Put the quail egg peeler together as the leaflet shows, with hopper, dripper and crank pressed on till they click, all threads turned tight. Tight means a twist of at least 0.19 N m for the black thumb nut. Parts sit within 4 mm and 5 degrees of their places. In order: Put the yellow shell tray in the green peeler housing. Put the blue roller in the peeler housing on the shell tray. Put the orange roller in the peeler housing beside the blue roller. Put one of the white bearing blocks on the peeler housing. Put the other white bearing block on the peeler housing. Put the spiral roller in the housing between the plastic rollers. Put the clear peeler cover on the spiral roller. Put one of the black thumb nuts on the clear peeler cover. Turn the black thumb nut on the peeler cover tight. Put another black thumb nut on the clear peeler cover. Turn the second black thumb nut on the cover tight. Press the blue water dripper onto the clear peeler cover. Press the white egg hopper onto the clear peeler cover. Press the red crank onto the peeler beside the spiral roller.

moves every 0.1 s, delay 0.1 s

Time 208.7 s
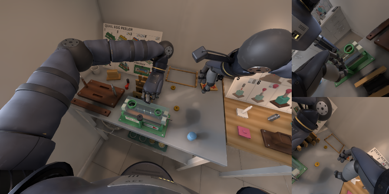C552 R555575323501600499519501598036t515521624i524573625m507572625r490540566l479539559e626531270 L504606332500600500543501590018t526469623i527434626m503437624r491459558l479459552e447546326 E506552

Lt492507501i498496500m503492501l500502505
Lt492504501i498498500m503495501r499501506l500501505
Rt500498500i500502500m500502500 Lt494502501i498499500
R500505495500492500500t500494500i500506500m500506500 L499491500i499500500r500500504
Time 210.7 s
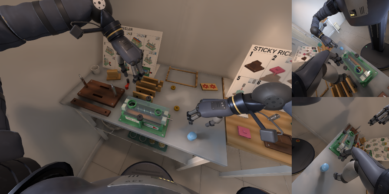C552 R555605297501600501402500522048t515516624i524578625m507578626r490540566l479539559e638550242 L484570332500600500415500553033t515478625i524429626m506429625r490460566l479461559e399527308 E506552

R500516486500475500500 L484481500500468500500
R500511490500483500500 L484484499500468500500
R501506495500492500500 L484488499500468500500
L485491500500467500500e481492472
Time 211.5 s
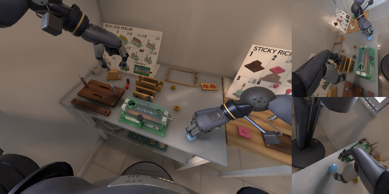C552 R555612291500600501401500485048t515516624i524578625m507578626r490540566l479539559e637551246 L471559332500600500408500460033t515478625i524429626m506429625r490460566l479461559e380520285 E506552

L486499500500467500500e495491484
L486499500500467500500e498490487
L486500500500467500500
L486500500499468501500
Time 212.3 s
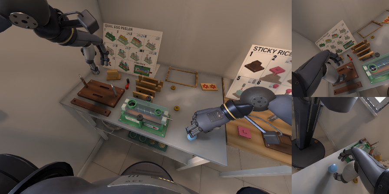C552 R555612291500600501401501485048t515516624i524578625m507578626r490540566l479539559e637551246 L459559332500600500481500402033t515478625i524429626m506429625r490460566l479461559e378514277 E506552

L486500499500468501500e512489509
L486500500500468500500
L487500500499469500500
L490500500499478501500
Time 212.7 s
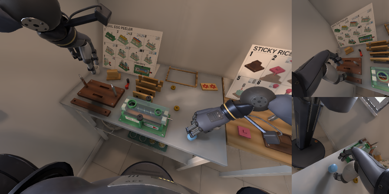C552 R555612291500600501401500485048t515516624i524578625m507578626r490540566l479539559e637551246 L453559332500600501529501404033t515478625i524429626m506429625r490460566l479461559e383509280 E506552

L496500500500490501500
L499501499500497500500
hold
hold
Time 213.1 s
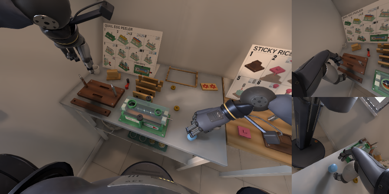C552 R555612291500600501401500485048t515516624i524578625m507578626r490540566l479539559e637551246 L450559332500600501548501412033t515478625i524429626m506429625r490460566l479461559e386506282 E506552

hold
R500500500
hold
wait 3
R498511502499499500500e498500509
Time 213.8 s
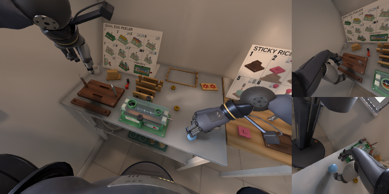C552 R555612291500600501401501485048t515516624i524578625m507578626r490540566l479539559e637551246 L450559332500600500548500412033t515478625i524429626m506429625r490460566l479461559e386506282 E506552

R497521504e496502514
R498525504e497504511
R499524502
R500520500
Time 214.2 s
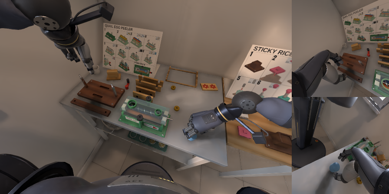C552 R554620292500600500401500484048t515516624i524578625m507578626r490540566l479539559e637552250 L450559332500600500548500412033t515478625i524429626m506429625r490460566l479461559e386506282 E506552

R500516499500500500500t500505500i500496500m500495500 L500500499
R500509500t500506500i500495500
Ri500495500m500495500
Rt500504500i500495500m500494500
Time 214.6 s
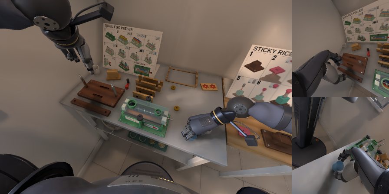C552 R554626292500600500401500484039t515520624i524575626m507574625r490540566l479539559e636554252 L450559332500600500548500412033t515478625i524429626m506429625r490460566l479461559e386507282 E506552

Rt500503500i500495500m500495500
Rt500503500i500495500m500494500
Rt500504500i500494500m500494500
Rt500499500i500494500m500499500
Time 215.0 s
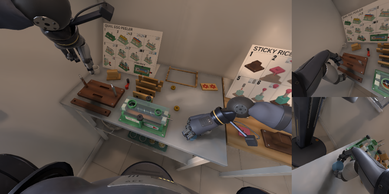C552 R554626292500600500401500484031t515523624i524569626m507568626r490540566l479539559e636554252 L450559332500600500548500412033t515478625i524429626m506429625r490460566l479461559e386507282 E506552

Rt500501500i500499500m500498499
Rt501512497i499496498m499494497r500500499l500500499
Rt502523494i499492497m499490496r500500497l500500497
Ri499491497
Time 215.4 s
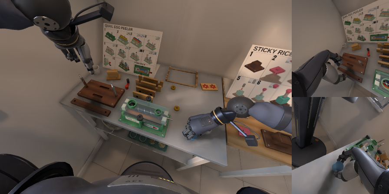C552 R554626292500600500401500484028t515523624i524567625m506567625r490540565l479539559e636554252 L450559332500600500548500412033t515478625i524429626m506429625r490460566l479461559e386507282 E506552

R500500500500499500500m500490497r500500497
R500498500t501521494i498490497m500489496r500500497l501501498
R499488500l501501498
R498478500r500500497l501501498
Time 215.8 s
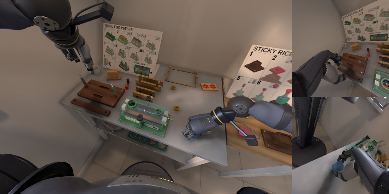C552 R554626292500600500401500483027t515524624i524567625m506566625r490540562l479539556e636554252 L450559332500600500548500412033t515478625i524429626m506429625r490460566l479461559e386507282 E506552

R492475503500503500500t502522494r500500497l500500498
R486476507500506500500l500500498
R478475512500508500500t502523493i499489497m500488496r500501498l500500498
R472474515500510500500t502524493r500501498l500501498e492489524
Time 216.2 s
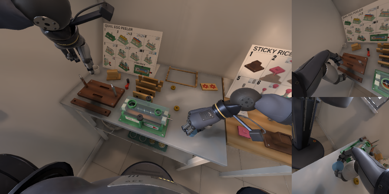C552 R550615294500600500401500489027t515524624i523567625m506566625r490540558l479540553e636552253 L450559332500600500548500412033t515478625i524429626m506429625r490460566l479461559e386507282 E506552

R468473517500513500500e490485529
R464471518500514500500t502525492i498488497m499487495r499501499e485483534
R462472519500514501500l500501499e483482535
R462474519500513501500
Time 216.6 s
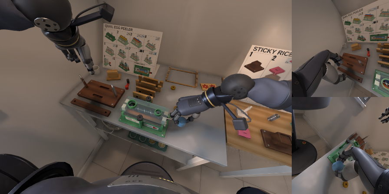C552 R536603302501600500400501507027t515525624i524566625m506566625r490541557l479541551e631546266 L450560332500600500548500412033t515478625i524429626m506429625r490460566l479461559e386506282 E506552

R465478518500513500500t502527491i498487496m500486494r500502499
R468485516500513500500i498486496
R472492514500511501500
R476497512501509501500m499486494
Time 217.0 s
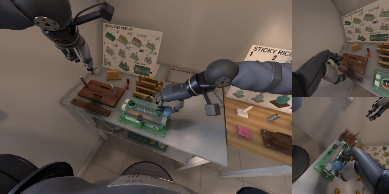C552 R521595309501600499403501526027t515525624i524566625m507566625r490543556l478542551e621539280 L450560332500600500548500412033t515478625i524429626m506429625r490460566l479461559e386506282 E506552

R483502509501507500500
R489505505500504500500e490496510
R494504503500502501500
hold
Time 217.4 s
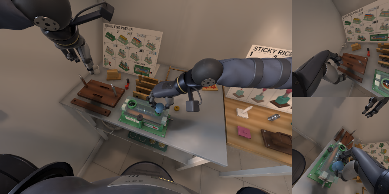C552 R514595312500600500406501534027t515525624i523566625m506566625r490543556l478542551e615536288 L450559332500600500548500412033t515478625i524429626m506429625r490460566l479461559e386506282 E506552

R500501500
hold
hold
hold
R501506499501500500500
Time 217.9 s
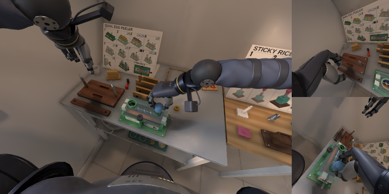C552 R514596313500600500406500535027t515525624i523566625m506566625r490543556l478542551e614536288 L450559332500600500548500412033t515478625i524429626m506429625r490460566l479461559e386506282 E506552

R501511499503500501500
R501511500
R501508500
R500505500
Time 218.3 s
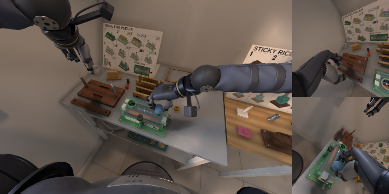C552 R514599313499600503406498534027t515525624i523566625m506566625r490543556l478542551e615539288 L450559332500600500548500412033t515478625i524429626m506429625r490460566l479461559e386506282 E506552

hold
hold
Rt503532488i498484495m499484493
R500503500t505542481i497479492m499479490
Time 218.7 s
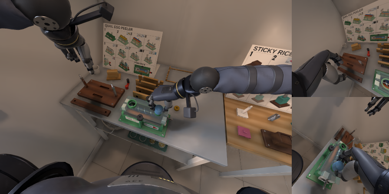C552 R514600313499600503406498535026t515525624i523566625m506566625r490543556l478542551e615539288 L450559332500600500548500412033t515478625i524429626m506429625r490460566l479461559e386507282 E506552

R500506500t505543479i497478491m499478489
R500508500t505545479i497476491m499476489
R500510500
R500512500t505545478
